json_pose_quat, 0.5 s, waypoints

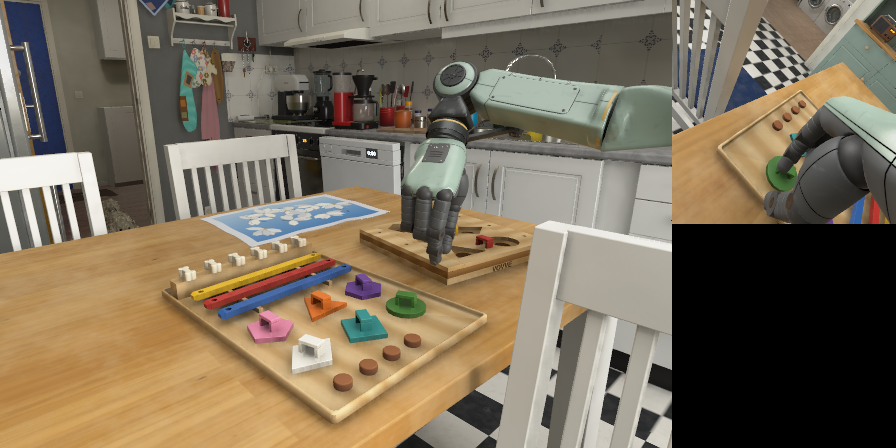R 461 -29 90, -1 0 -100, 18 98 0, 13, tips 19 33 148, 20 79 150, 8 52 90, -13 49 79. Camera 376 633 321, 34 -90 -28, -94 -35 -2
{"arm": {"position": [0.461, -0.029, 0.090], "rotation": [0.003, -0.091, -0.996, 0.002], "gripper": 0.013, "thumb": [0.019, 0.033, 0.148], "index": [0.020, 0.079, 0.150], "middle": [0.008, 0.052, 0.090], "ring": [-0.013, 0.049, 0.079]}}

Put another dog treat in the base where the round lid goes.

{"arm": {"position": [0.470, 0.106, 0.071], "rotation": [0.002, 0.023, -1.000, -0.004], "gripper": 0.012, "thumb": [0.019, 0.034, 0.148], "middle": [0.008, 0.052, 0.089]}}
